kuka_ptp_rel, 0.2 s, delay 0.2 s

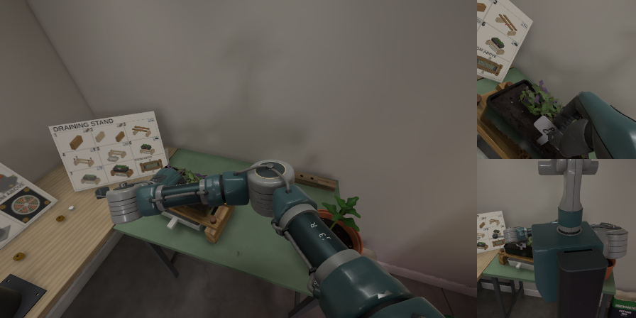R joints 75 -10 -96 82 23 -103 103, 539 199 189, 29 -12 -95, 92 -22 31, 0, tips 14 40 124, 19 53 126, 4 51 124, -12 48 121, -28 49 109. Torso joints 768. Base. Head -3 43. Camera 137 -4 695, 73 -4 -68, -5 -100 0

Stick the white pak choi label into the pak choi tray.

PTP_REL {A1 -1.43, A2 0.01, A3 1.45, A4 0.27, A5 -1.92, A6 -0.92, A7 -1.28}
SET_thumb({thumb_x 0.0, thumb_y -4.0, thumb_z 0.8})
SET_index({index_x 0.0, index_y 2.6, index_z 0.6})
SET_middle({middle_x 0.0, middle_y 1.1, middle_z 0.1})
SET_ring({ring_x -0.1, ring_y 1.1, ring_z 0.1})
SET_little({little_x 0.1, little_y 2.7, little_z 0.0})
